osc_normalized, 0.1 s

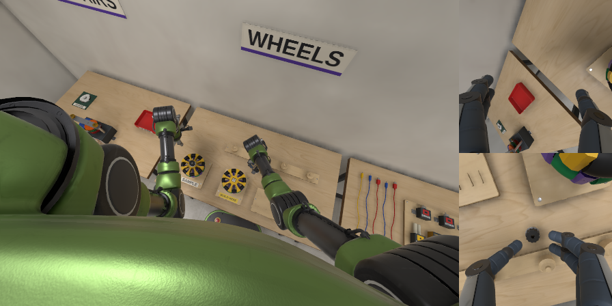R 456 -40 69, 1 7 -100, 26 96 7, 42, tips 0 -30 145, 12 29 146, -12 29 147. L 489 405 217, 51 23 -83, -75 -34 -56, 126, tips 0 75 145, 12 -74 147, -12 -74 147. Base. Camera 91 19 1034, 39 11 -92, 27 -96 0

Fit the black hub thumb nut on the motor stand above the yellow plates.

[0.003, -0.006, -0.030, 0.006, 0.003, 0.022, 0.33, 0.000, 0.000, 0.000, 0.000, 0.000, 0.000, 0.000, 0.000, 0.000, -0.002, -0.001, 0.001, 0.000, 0.000, 0.000, -1.00, 0.000, 0.000, 0.000, 0.000, 0.000, 0.000, 0.000, 0.000, 0.000, 0.000, 0.000, 0.000]
